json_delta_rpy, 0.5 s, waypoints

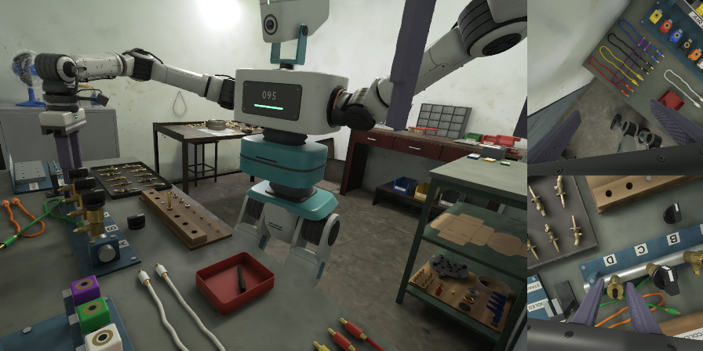R 555 -306 935, -1 0 -100, 64 77 0, 40. L 464 464 1175, 0 0 -100, 59 -81 0, 128. Base. Camera 811 461 1195, -78 -54 -32, -59 81 8

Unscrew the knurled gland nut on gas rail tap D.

{"right": {"position": {"x": -0.2, "y": -0.3, "z": 0.7}, "rotation": {"roll": -0.1, "pitch": -0.4, "yaw": -67.8}}, "left": {"position": {"x": -0.6, "y": -0.1, "z": -0.3}}}
